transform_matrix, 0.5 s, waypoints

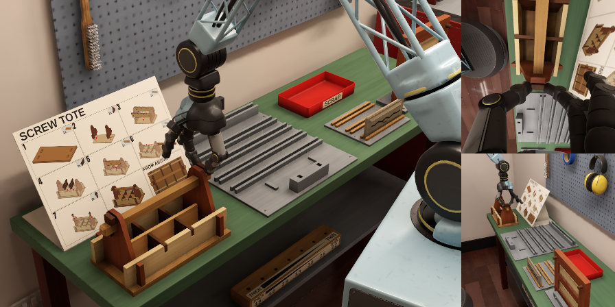R 667 -133 160, 2 0 -100, 97 -25 2, 19, tips 0 -23 175, 30 95 176, 0 19 178, -30 108 170. Camera -74 1000 1043, 43 -73 -54, -86 -50 0
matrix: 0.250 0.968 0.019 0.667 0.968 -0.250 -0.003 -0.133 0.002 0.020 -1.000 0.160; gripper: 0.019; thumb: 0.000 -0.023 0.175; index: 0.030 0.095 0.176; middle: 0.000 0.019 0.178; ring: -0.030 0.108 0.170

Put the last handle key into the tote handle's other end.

matrix: 0.250 0.968 0.020 0.667 0.968 -0.250 -0.003 -0.133 0.002 0.020 -1.000 0.153; gripper: 0.004; thumb: 0.000 0.001 0.165; middle: 0.000 -0.019 0.158
